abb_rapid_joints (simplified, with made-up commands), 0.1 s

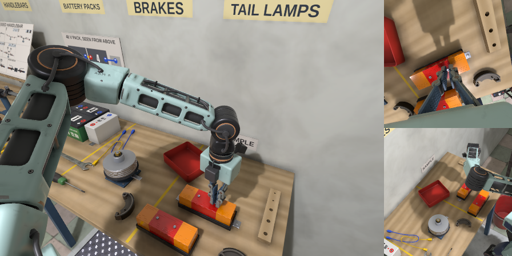R joints -56 67 -75 112 73 68 125, 484 30 76, 0 1 -100, 8 -100 -1, 7. Torso joints 387. Camera 135 -193 608, 61 57 -55, 68 -73 -1
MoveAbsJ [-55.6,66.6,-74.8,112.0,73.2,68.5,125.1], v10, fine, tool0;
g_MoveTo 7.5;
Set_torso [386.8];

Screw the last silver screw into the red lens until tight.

MoveAbsJ [-55.5,66.2,-74.4,112.2,72.9,68.0,121.9], v30, fine, tool0;
g_MoveTo 0.0;
